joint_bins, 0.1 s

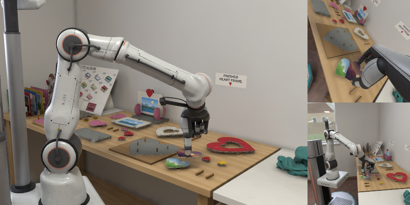R joints 21 2 112 19 78 -121, 521 -34 859, 0 0 -100, 49 87 0, 40, tips 21 24 177, 22 108 178, 9 61 92, -14 58 81, -31 58 74. Torso joints 313. Base. Camera -134 -1130 1310, 41 89 -21, 91 -42 1

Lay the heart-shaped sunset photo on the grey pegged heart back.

118 121 135 132 120 138 47 128 128 128 128 128 128 127 129 127 128 129 128 128 128 128 128 128 128 128
